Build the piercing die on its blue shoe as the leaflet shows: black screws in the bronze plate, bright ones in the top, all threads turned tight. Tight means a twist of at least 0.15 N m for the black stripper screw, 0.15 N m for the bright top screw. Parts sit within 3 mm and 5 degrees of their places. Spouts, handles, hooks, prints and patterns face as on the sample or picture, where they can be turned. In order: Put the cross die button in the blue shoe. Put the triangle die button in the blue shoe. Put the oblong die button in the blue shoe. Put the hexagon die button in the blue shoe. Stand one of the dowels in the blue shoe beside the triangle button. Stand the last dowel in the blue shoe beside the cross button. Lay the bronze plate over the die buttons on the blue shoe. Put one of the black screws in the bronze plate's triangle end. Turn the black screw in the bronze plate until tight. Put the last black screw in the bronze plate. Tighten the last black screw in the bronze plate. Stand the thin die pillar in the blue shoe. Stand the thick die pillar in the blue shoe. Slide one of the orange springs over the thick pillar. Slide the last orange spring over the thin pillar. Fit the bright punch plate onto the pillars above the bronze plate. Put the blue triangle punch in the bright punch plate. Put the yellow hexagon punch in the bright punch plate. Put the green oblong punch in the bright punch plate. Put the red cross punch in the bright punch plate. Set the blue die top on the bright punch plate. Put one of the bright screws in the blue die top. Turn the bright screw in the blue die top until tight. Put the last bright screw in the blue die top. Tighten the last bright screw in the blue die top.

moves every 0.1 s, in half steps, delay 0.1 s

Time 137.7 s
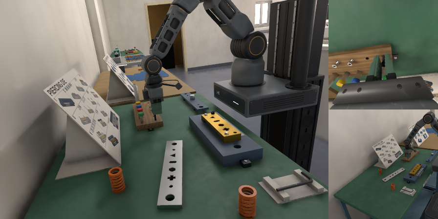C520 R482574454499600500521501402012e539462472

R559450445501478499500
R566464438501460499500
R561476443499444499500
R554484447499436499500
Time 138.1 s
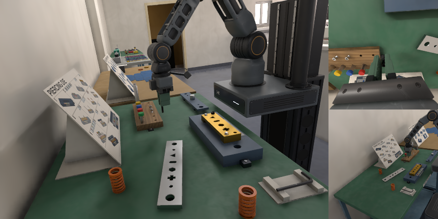C520 R492565444499600501537501407012e548457470

R551486450500434500500
R550490451500434500500
R549490452500434500500
R547492454500436497500
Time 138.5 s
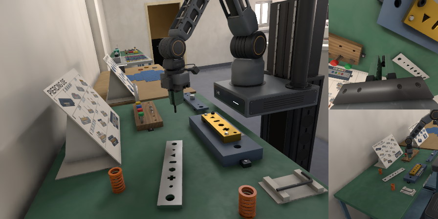C520 R504562433499600501577501436012e555454467

R549492452500436497500
R549492452500434500500
R550494454500434500500
R550494454500436500500
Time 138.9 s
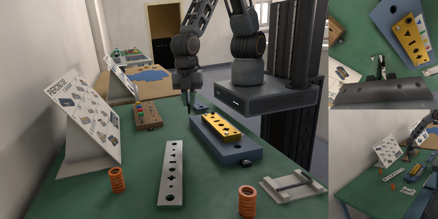C520 R514560423499600501598501480012e560453465

R550496451499436499500
R550496451499436499500
R553498448500436500500
R563502441500442500500
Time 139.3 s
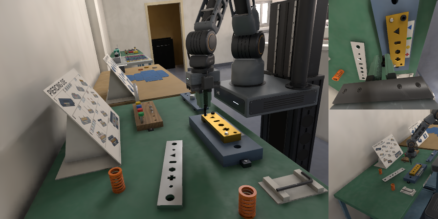C520 R525559412499600501596500528012e564452461

R569506436500452500500
R560518441499470499500
R547530454499488499500
R526532475
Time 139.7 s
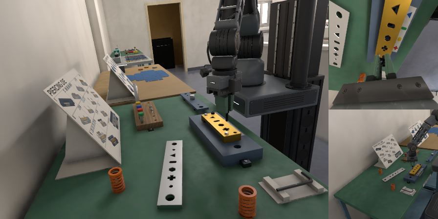C520 R539561400499600501580500560012e568454455

R509528492
R500516500
hold
hold
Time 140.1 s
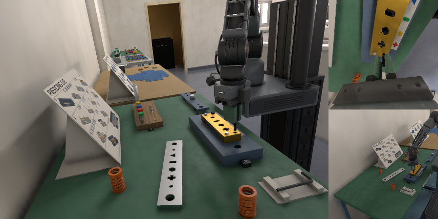C520 R542566396499600500580500561012e568457450

hold
R499500501501500499500
R499502501500502497500
R500506500
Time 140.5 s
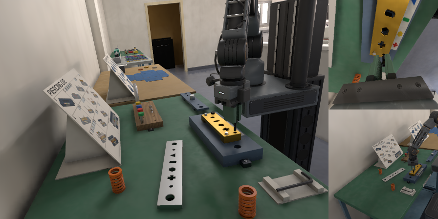C520 R542567396500600500580499560012e568457450

R500510500
R500510500
R499510501
R499510501
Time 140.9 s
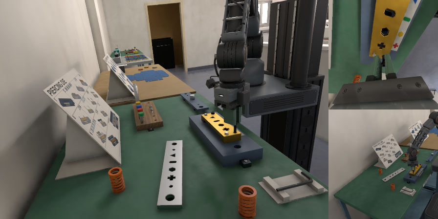C520 R542568396501600500580499560012e567457449

R500510500
R500510500
R500510500
R500510500
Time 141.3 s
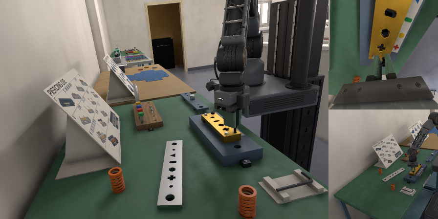C520 R542571396501600500580499560012e566458448

R500510500
R500510500
R501510501
R500510500
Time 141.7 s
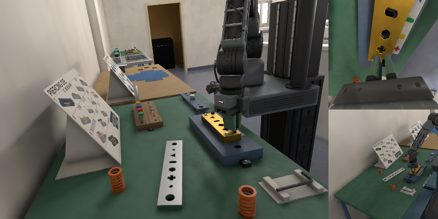C520 R542573396501600500580499560012e566459447

R500510500
hold
R500500500
hold
hold
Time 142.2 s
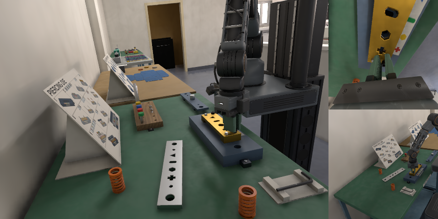C520 R542574396501600500580499560012e565460446

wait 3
R504500501500548500500
R508500503501596501500
R510500502501614501500
R510500502500614500500
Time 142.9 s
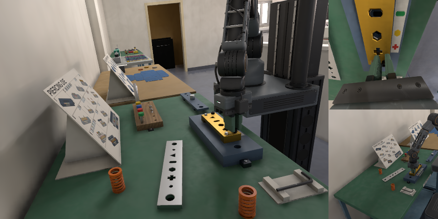C520 R543574397500600500596500529012e566460446

R510500499500616500500
R510500496500616500500
R507500493500616500500
R506500492500616500500
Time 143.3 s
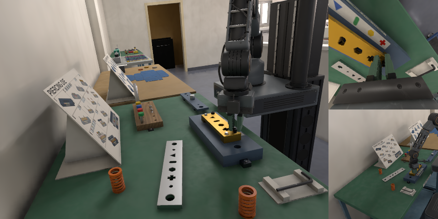C520 R545574396500600500578500437012e567460446

R503500492500616500500
R502500490500616500500
R500500492500616500500
R497500491500616500500
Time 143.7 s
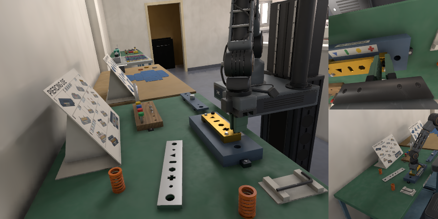C520 R546574394500600500513500401012e568460445

R494500491500616500500
R493500493500616500500
R492500494500616500500
R490500496500618500500
